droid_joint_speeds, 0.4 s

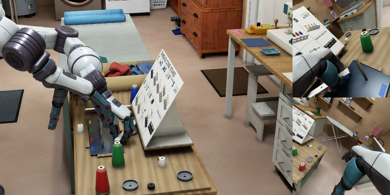R joints 32 147 -38 110 -7 26 138, 538 -624 404, 0 0 -100, 100 0 0, 119, tips 21 -14 152, 30 130 154, 6 130 155. L joints 101 31 -93 108 42 -60 62, 691 -80 46, -1 -4 -100, -88 47 -1, 16, tips 22 -38 153, 34 -74 154, 10 -74 154. Torso joints 444. Base. Camera 563 -1747 971, 13 90 -41, 99 -15 -2

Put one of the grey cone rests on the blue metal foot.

[0.00, 0.00, 0.00, 0.00, 0.00, 0.00, 0.00, 0.00, 0.000, 0.000, 0.000, 0.000, 0.000, 0.000, 0.000, 0.000, 0.000, 0.02, -0.06, -0.02, -0.02, -0.03, -0.08, 0.00, 0.99, 0.000, 0.000, 0.000, 0.000, 0.000, 0.000, 0.000, 0.000, 0.000, 0.000, 0.000, 0.000, 0.000]
